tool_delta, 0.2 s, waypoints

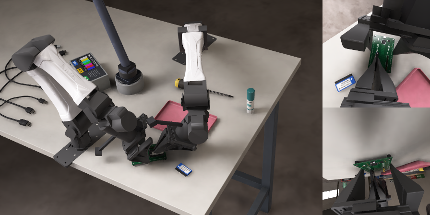R -180 1278 1116, 66 74 12, -17 -1 99, 69. L -138 1254 1106, -58 81 -9, -16 0 99, 5. Camera 2142, -7 70 72, 100 10 0

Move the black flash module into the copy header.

R500500500500500500490 L500500500501502501495
